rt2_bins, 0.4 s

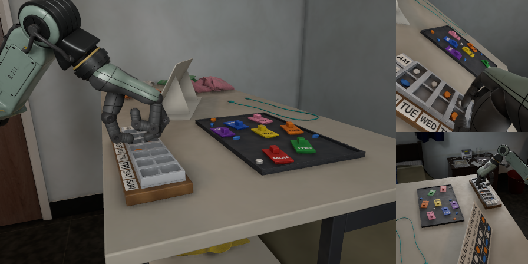R 448 -185 45, 0 0 -100, 99 13 0, 8, tips 22 36 129, 24 74 131, 8 52 81, -13 49 71. Base. Camera 448 -745 230, 20 94 -29, 98 -22 -3

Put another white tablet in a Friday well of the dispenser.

0 184 152 139 128 128 128 226 128 129 128 128 129 128 128 129 133 128 128 131 128 128 128
